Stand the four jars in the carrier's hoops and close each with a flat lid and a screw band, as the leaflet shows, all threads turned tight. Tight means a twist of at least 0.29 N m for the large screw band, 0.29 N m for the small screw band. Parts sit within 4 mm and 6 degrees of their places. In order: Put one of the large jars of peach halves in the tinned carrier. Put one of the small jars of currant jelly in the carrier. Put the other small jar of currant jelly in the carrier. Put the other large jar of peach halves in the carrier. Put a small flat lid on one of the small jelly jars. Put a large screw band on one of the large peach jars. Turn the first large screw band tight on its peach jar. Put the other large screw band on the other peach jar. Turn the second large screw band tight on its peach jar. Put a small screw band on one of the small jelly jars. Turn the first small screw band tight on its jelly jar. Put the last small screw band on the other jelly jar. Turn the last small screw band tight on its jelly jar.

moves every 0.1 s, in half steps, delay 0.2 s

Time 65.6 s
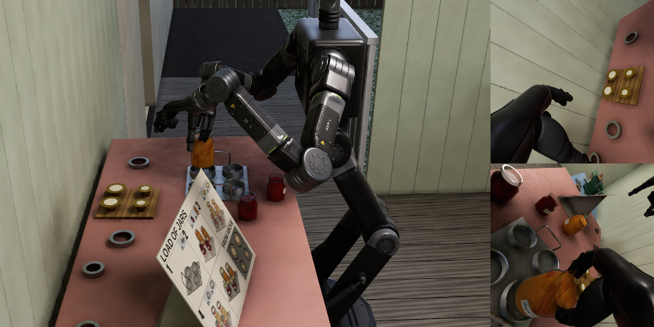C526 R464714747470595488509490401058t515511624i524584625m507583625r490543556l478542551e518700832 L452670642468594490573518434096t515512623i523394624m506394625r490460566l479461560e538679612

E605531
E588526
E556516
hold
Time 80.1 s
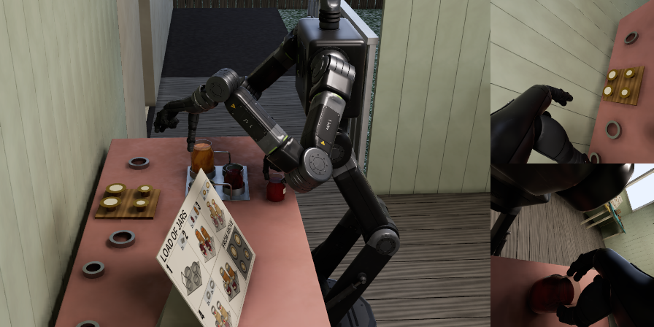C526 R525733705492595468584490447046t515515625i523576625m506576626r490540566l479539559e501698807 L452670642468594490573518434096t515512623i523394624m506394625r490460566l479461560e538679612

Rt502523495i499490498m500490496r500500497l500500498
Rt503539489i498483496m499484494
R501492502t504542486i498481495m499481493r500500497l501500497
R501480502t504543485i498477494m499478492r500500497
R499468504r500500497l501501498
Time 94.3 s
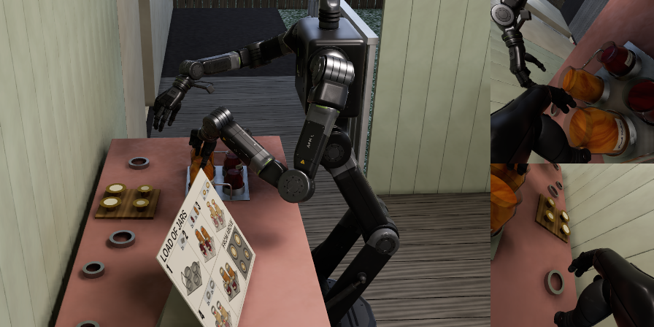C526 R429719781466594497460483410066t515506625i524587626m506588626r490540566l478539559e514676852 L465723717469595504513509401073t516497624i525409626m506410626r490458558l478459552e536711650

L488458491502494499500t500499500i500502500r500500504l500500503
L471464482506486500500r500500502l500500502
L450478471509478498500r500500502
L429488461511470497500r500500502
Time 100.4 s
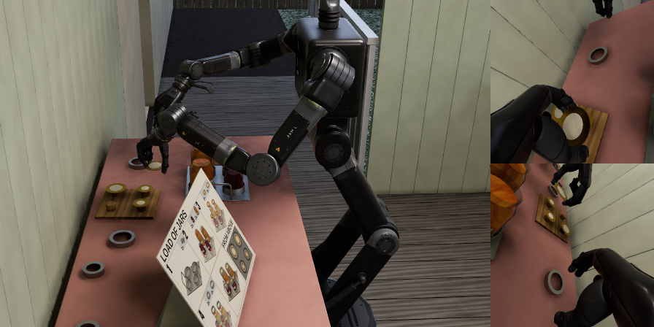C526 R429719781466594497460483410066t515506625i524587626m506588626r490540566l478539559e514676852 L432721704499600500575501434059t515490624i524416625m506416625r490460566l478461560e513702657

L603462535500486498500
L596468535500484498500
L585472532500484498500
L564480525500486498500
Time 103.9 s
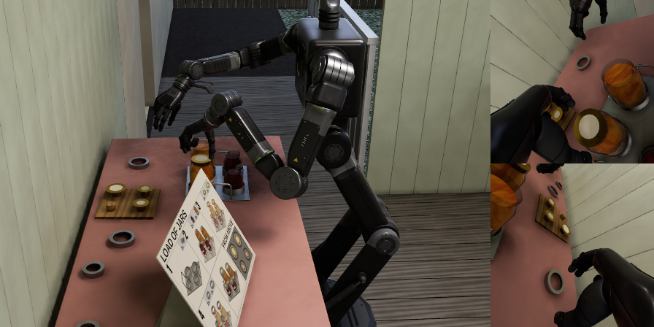C526 R429719781466594497460483410066t515506625i524587626m506588626r490540566l478539559e514676852 L462714713494600499586505448076t515499624i524408625m507407626r490460566l478461560e531712656

L425532431503480519500
L418542442505474512500
L412548455507472498500
L409550462508474485500
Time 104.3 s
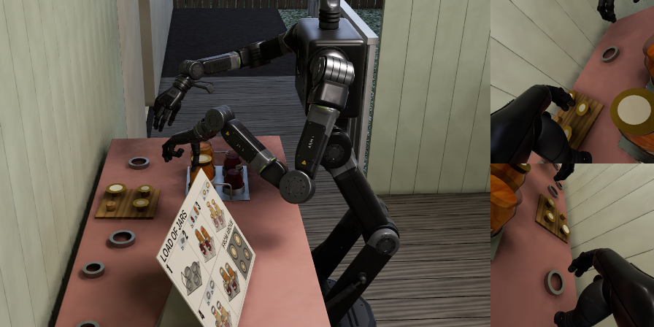C526 R429719780466594497460483410066t515506625i524587626m506588626r490540566l478539559e514676852 L448718698478598499587519455076t515499624i524408625m507407626r490460566l478461560e536711649

L410548465506482477500
L421542463503490474500
L437532465500498477500
L457520473500502484500
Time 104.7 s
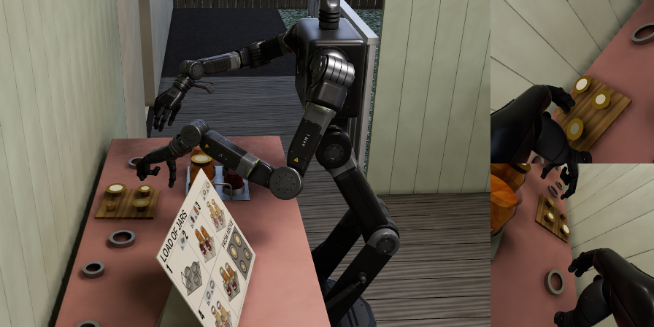C526 R429719781466594497460483410066t515506625i524587626m506588626r490540566l478539559e514676852 L428730688489599500595510472076t515499624i524408625m507407626r490460566l478461560e523707654

L477510484500504492500
L491502494
L499498498500500500500
hold
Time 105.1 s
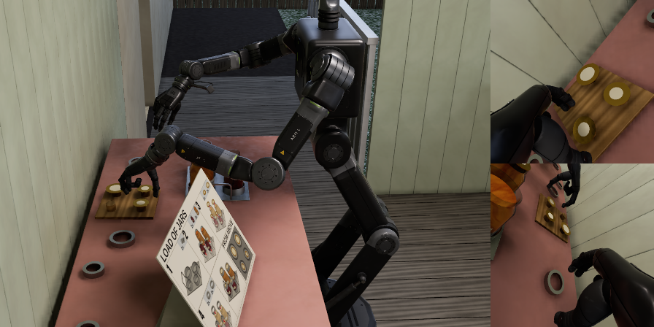C526 R429719781466594497460483410066t515506625i524587626m506588626r490540566l478539559e514676852 L420734683500600500596500471076t515499624i524408625m507407626r490460566l478461560e516703655

hold
L502498500
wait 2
L502500500
hold
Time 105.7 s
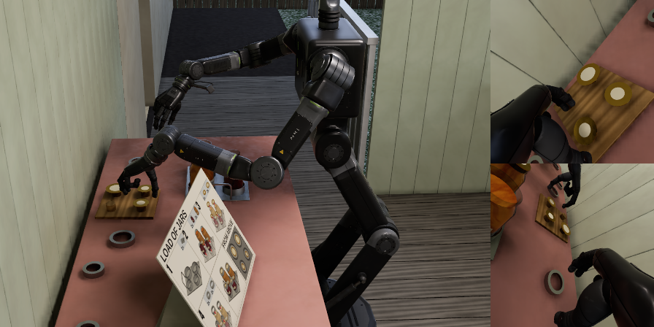C526 R429719781466594497460483410066t515506625i524587626m506588626r490540566l478539559e514676852 L419734683500600500596500471076t515499624i524408625m507407626r490460566l478461560e515703655

L502498500
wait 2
L500516498t500494500i500507500m500505499
L499532498
L498540500t500494500i500506500m500505500
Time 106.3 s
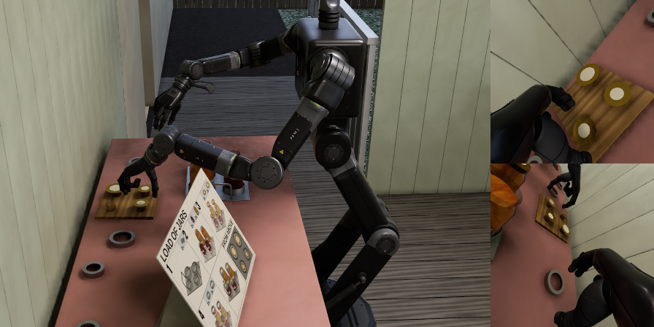C526 R429719781466594497460483410066t515506625i524587626m506588626r490540566l478539559e514676852 L419734684500600500596500471076t515499624i524408625m507407626r490460566l478461560e515703655

L500532500t500498500m500501500
L502526499t500497500i500502500m500501500r500500499l501500499
L502516499m500502500r499500500l501500500
L502508499t500497500r500500499l500500499
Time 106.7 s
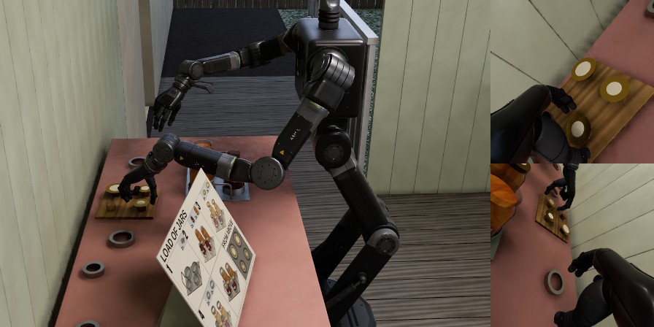C526 R429719781466594497460483410066t515506625i524587626m506588626r490540566l478539559e514676852 L419742684500600500596500471064t516493624i524415625m507413625r490460566l478461560e516704656

Lt500499500m500502500r500500501l500500501
hold
hold
hold
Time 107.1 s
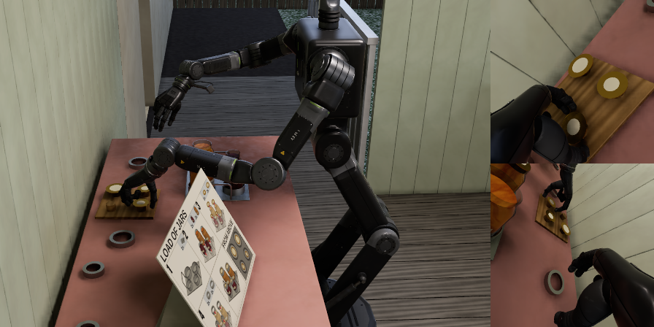C526 R429719781466594497460483410066t515506625i524587626m506588626r490540566l478539559e514676852 L419744684500600500596500471060t516490624i524416625m506415625r490460566l479461560e517704657

Ll500500499
L500496498r500500499
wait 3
Lt499495500i500506500m500505500
hold
Lt500495500m500505500
Lt500496500i500504500m500505500
Lt500499500i500501500m500501500
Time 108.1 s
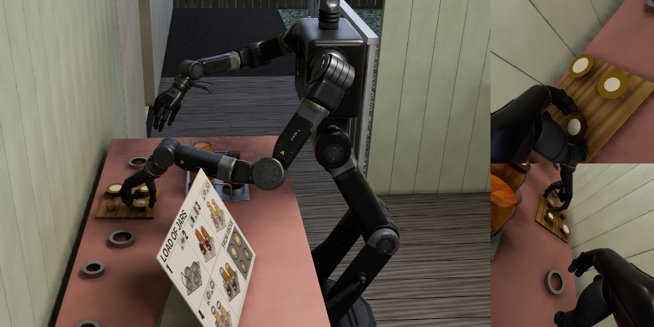C526 R429719781466594497460483410066t515506625i524587626m506588626r490540566l478539559e514676852 L419744683500600500596500471052t515487624i524421625m506419625r490460566l478461559e517704657

Lt500499500i500501500r500500499l501500499
Lt500501500i500499500m500500501r500500501l501500500
Lt500499500i500501500m500502500r500500499
Lt500498500r500500501l500500501
Lr500499500
Lt500498500r500500499l500500499
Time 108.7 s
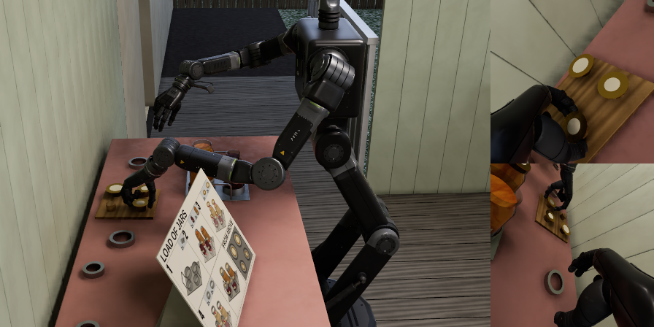C526 R429719781466594497460483410066t515506625i524587626m506588626r490540566l478539559e514676852 L419744683500600500596500471046t515484624i524423625m506423625r490460566l479461559e517704657

Lr500499500l501500500
Lm500501500r500500499l500500499
Li500499500m500500501r500500501l500500501
Lt500498500i500501500m500501500r500500499l500500499
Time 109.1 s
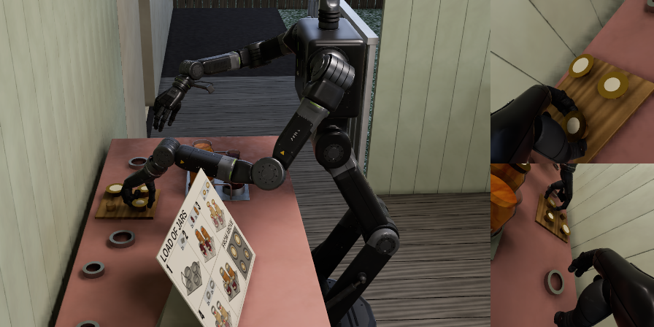C526 R429719781466594497460483410066t515506625i524587626m506588626r490540566l478539559e514676852 L419744683500600500596500471044t515482624i524424625m506423625r490460566l479461559e517704657

hold
Lr500500498
Lm500501500l500500499
hold
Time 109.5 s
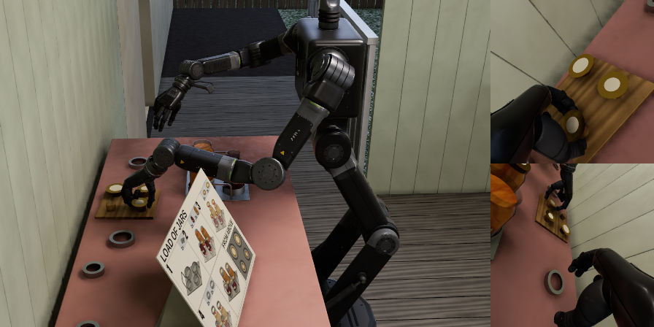C526 R429719781466594497460483410066t515506625i524587626m506588626r490540566l478539559e514676852 L419744683500600500596500471041t515481624i524425625m506424625r490460565l479461558e517704657

hold
L502488499
L502476499
L506468500500504500500r500500501l500500501
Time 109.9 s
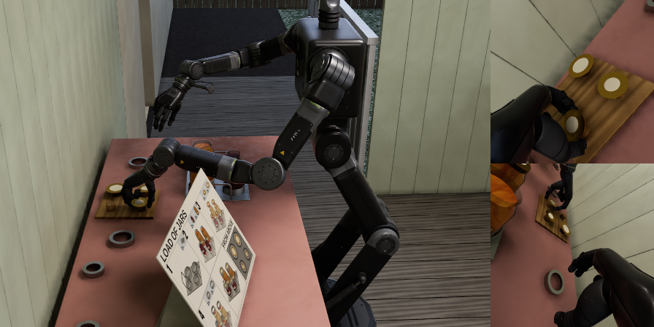C526 R429719781466594497460483410066t515506625i524587626m506588626r490540566l478539559e514676852 L419744683500600500596500471041t515481624i524425625m506425625r490460564l479461558e517704657

L512464501500508500500
L528460505500516500500t500501500
L541458510500526500500
L554456516500534500500
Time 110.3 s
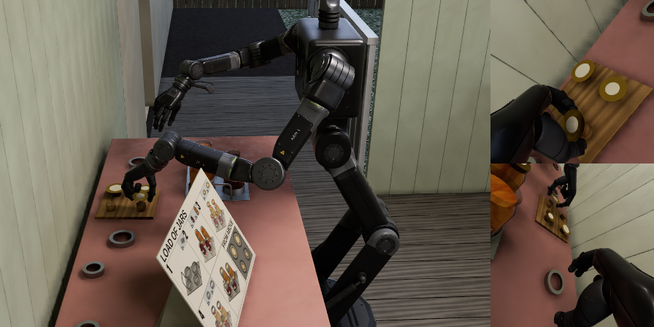C526 R429719781466594497460483410066t515506625i524587626m506588626r490540566l478539559e514676852 L421737684500600500594500465041t515481624i524425625m506425625r490460565l478461558e517704654

L563452518500538498500
L571452522500540498500
L573452523500540498500t500501500i500499500m500499500r500500501l501500501
L576454526500542500500
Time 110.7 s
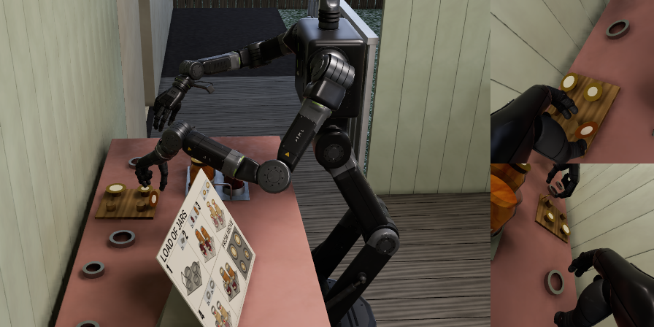C526 R429719781466594497460483410066t515506625i524587626m506588626r490540566l478539559e514676852 L433727688500600500582500443041t515481624i524425625m506425625r490460565l478461558e521703647

L578456526500540500500
L581460531500540498500e517498484
L583462532500542498500e513500489
L588466535500542498500
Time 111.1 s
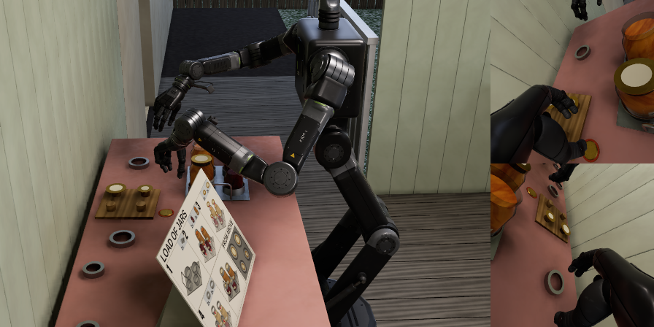C526 R429719781466594497460483410066t515506625i524587626m506588626r490540566l478539559e514676852 L447719693499600499566500424043t515482624i524424625m506424625r490460566l479461559e524702643

L591470538500540498500
L596476545500540498500
L597486548500540498500
L596500551500540498500
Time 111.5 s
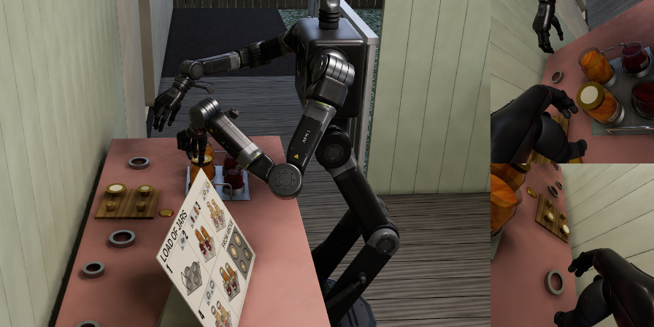C526 R429719781466594497460483410066t515506625i524587626m506588626r490540566l478539559e514676852 L467713702499600499538500407043t515482624i524424625m506424625r490460566l479461559e528702640

L593512555500540498500
L580522551500538498500
L563526545500534498500e513518520
L543524534502526499500
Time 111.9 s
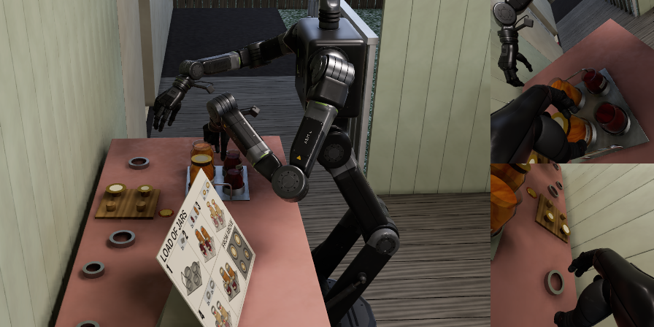C526 R429719781466594497460483410066t515506625i524587626m506588626r490540566l478539559e514676852 L483714711499600499514500401043t515482624i524424625m506424625r490460566l479461559e530704640

L526518521502518499500
L510508509
hold
L502498499500500500500
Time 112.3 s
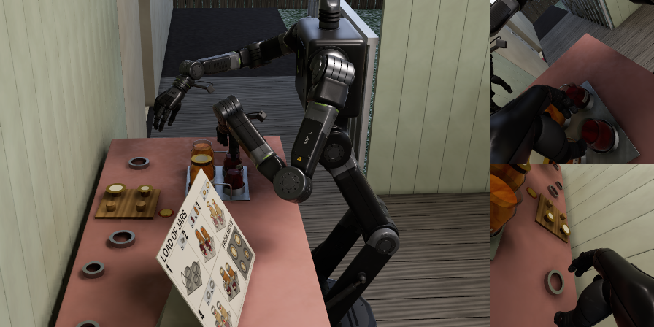C526 R429719781466594497460483410066t515506625i524587626m506588626r490540566l478539559e514676852 L491719717500600500497500400043t515482624i524424625m506424625r490460566l479461559e533707643

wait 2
L501514496
L501532496
L501542496
L501542496
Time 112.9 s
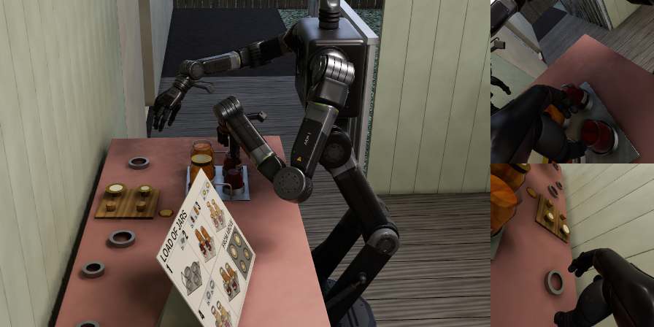C526 R429719781466594497460483410066t515506625i524587626m506588626r490540566l478539559e514676852 L491721717500600500497500400043t515482624i524424625m506424625r490460566l479461559e534707643

L500536498
L502528499
L502522499
L501522494m500499501
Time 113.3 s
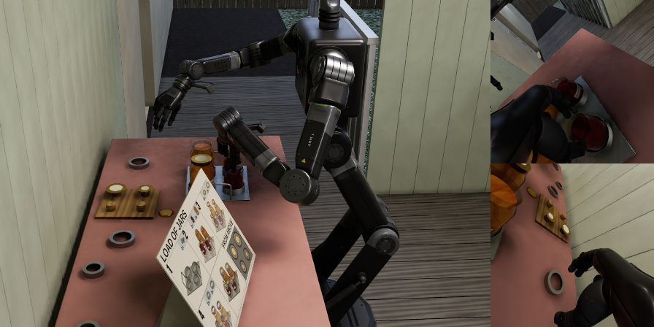C526 R429719781466594497460483410066t515506625i524587626m506588626r490540566l478539559e514676852 L491728717500600501497501400043t515482624i524424625m506425625r490460566l479461559e537708642

L501522494m500499502
Lm500497504
Lt500497500m500496504
Lr500500499l500500499
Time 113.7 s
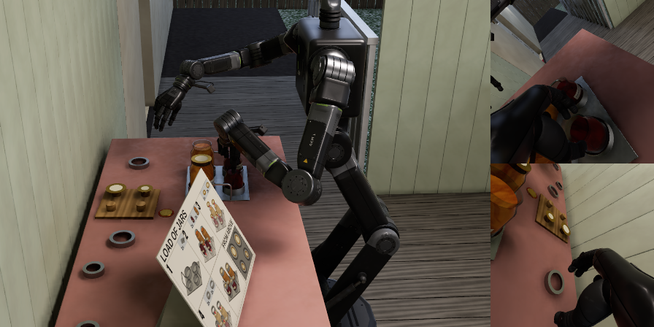C526 R429719781466594497460483410066t515506625i524587626m506588626r490540566l478539559e514676852 L491729718499600502497502400043t515484624i524424625m506427621r490460566l479461559e538708642

Lr500500498l500500498
L502508492t500498500l500500499
L501486494t500501500i500497500m500494504r499500500
L500466492496500499500t500505500i500495500m500492503r500500502l500500501
L497452489497500503500t500506500i500494500r500500502l500500502e480492499
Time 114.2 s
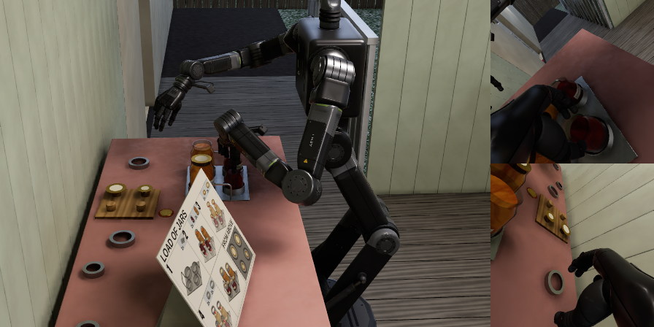C526 R429719781466594497460483410066t515506625i524587626m506588626r490540566l478539559e514676852 L491728717500600501497501400044t515483624i524423625m506424624r490460564l479461558e538708642

L490454468499500510500e492488483
L480468441501498519500e517480459
L467488419503494528500m500499500e544476439
L453504408507490531500e563474438
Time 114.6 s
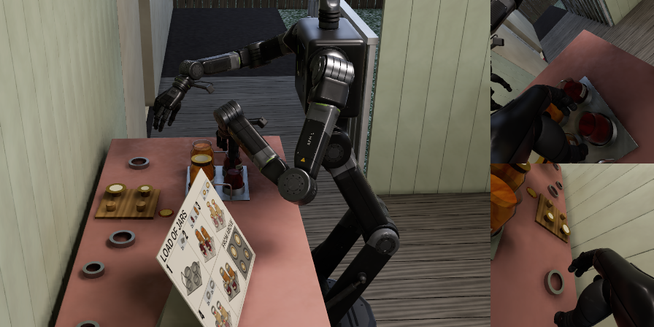C526 R429719781466594497460483410066t515506625i524587626m506588626r490540566l478539559e514676852 L489721713495600501497500400055t515488624i524418625m506418625r490460566l479461560e536707641

L438518410510484527500e561482454
L423526420513480520500e543492478
L411534438515478508500
L401540458513478497500
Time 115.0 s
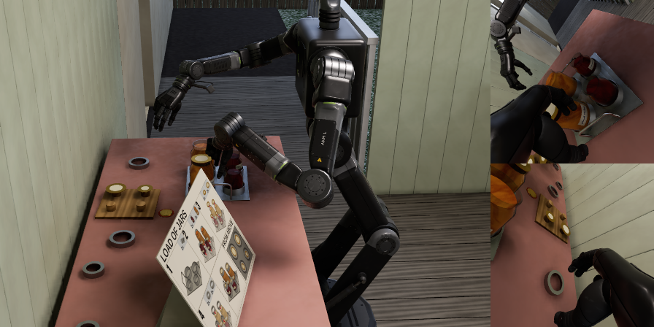C526 R429719780466594497460483410066t515506625i524587626m506588626r490540566l478539559e514676852 L478722695475597505505506400056t515489624i524418625m506418625r490460566l479461560e546702629

L394544471508480485500
L392548479502484478500
L397546482494490474500
L407542484490498473500
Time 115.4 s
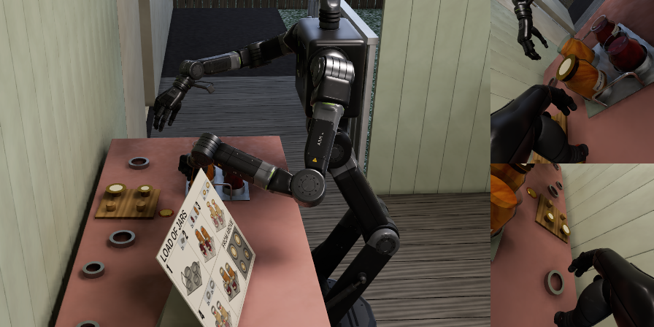C526 R429719780466594497460483410066t515506625i524587626m506588626r490540566l478539559e514676852 L457731687479597509520513403056t515489624i524418625m506418625r490460566l479461560e542703632

L429532486488502476500
L451520490490502483500
L475510494492502492500
L491502496
